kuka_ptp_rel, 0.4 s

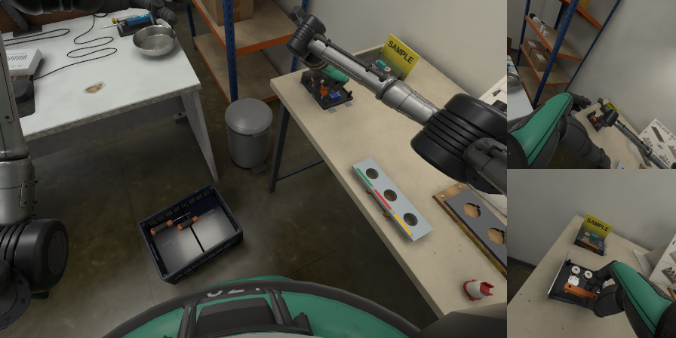R joints 60 25 -58 63 17 -94 116, 628 -285 44, 19 0 -98, 11 -99 2, 8, tips 15 35 124, 24 57 126, 7 59 125, -10 42 56, -22 42 51. L joints 37 13 -5 106 68 -80 47, 517 42 337, -20 -91 -36, -98 19 7, 96, tips 15 12 123, 21 -106 124, 4 -106 125, -13 -107 122, -28 -104 102. Torso joints 285. Base. Camera 106 -10 523, 50 -8 -86, -14 -99 1

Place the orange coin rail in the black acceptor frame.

R: PTP_REL {A1 3.26, A2 -5.33, A3 -0.93, A4 -10.87, A5 0.37, A6 -0.31, A7 -4.22}
R: GRIP(0.0)
L: PTP_REL {A1 -0.01, A2 -0.01, A3 -0.06, A4 0.12, A5 -0.07, A6 0.00, A7 0.09}
